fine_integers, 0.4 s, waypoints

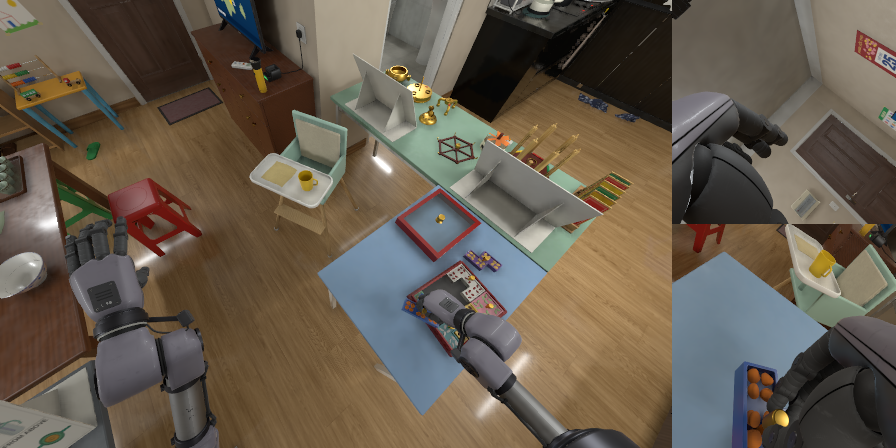R 251 -310 114, 1 0 -100, 93 38 1, 6, tips 15 36 124, 22 59 125, 5 55 125, -12 43 56, -28 40 51. L 482 344 449, 82 33 -46, -51 6 -86, 96, tips 15 12 123, 26 -105 124, 5 -106 125, -16 -106 122, -40 -102 103. Base. Camera 223 -15 863, 47 -11 -88, -23 -97 0
25132,-30993,11381,17513,25981,156,601,1483,3607,12375,2153,5928,12508,500,5488,12510,-1174,4254,5598,-2775,4017,5053,48223,34394,44903,-15795,13897,-5787,9600,1503,1197,12309,2592,-10544,12443,500,-10621,12529,-1612,-10633,12168,-3973,-10203,10318,0,0,0

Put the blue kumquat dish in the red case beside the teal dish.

26932,-33867,11391,23505,20476,66,0,1729,5878,11464,2054,4637,12013,500,4413,11971,-1163,4258,5590,-2735,3945,5101,48262,34401,44921,-15817,13898,-5762,9600,1500,1195,12309,2592,-10541,12444,500,-10618,12530,-1612,-10633,12168,-3972,-10201,10319,2,-2,-2
